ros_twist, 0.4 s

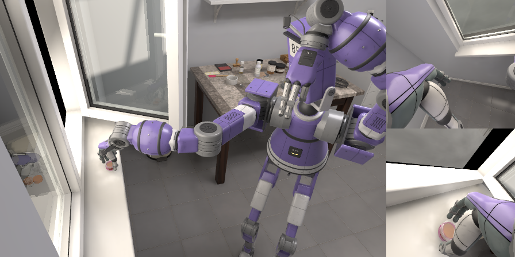R 470 -636 1006, 1 0 -100, -26 -96 0, 51, tips 15 14 124, 24 80 125, 6 81 125, -10 41 61. L 350 -44 1411, -15 -1 -99, -99 0 15, 96, tips 15 12 123, 23 -106 124, 6 -106 125, -10 -40 66. Camera 1041 20 1783, -72 -36 -59, -47 88 2

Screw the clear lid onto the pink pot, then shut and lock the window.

right_twist: {linear: {x: -0.004, y: -0.001, z: 0.000}, angular: {x: -0.01, y: 0.01, z: 1.53}}
right_gripper: {position: 0.052}
right_thumb: {thumb_x: 0.000, thumb_y: 0.000, thumb_z: 0.000}
right_index: {index_x: 0.000, index_y: 0.000, index_z: 0.000}
right_middle: {middle_x: 0.000, middle_y: 0.000, middle_z: 0.000}
right_ring: {ring_x: 0.000, ring_y: -0.002, ring_z: 0.008}
left_twist: {linear: {x: 0.000, y: 0.000, z: 0.000}, angular: {x: 0.00, y: 0.00, z: 0.00}}
left_gripper: {position: 0.096}
left_thumb: {thumb_x: 0.000, thumb_y: 0.000, thumb_z: 0.000}
left_index: {index_x: 0.000, index_y: 0.000, index_z: 0.000}
left_middle: {middle_x: 0.000, middle_y: 0.000, middle_z: 0.000}
left_ring: {ring_x: 0.000, ring_y: 0.000, ring_z: 0.000}
